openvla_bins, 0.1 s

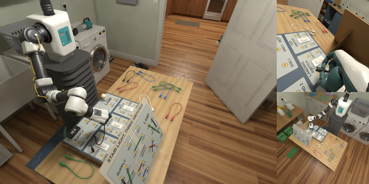R -200 164 873, -5 60 80, 99 -4 10, 1, tips 17 35 106, 21 56 108, 6 45 62, -10 43 55, -22 42 51. Base. Camera 830, 3 -74 -67

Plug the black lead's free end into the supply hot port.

129 129 115 105 135 128 0 128 129 126 128 127 126 128 128 128 128 128 128 128 128 128 128 128 128
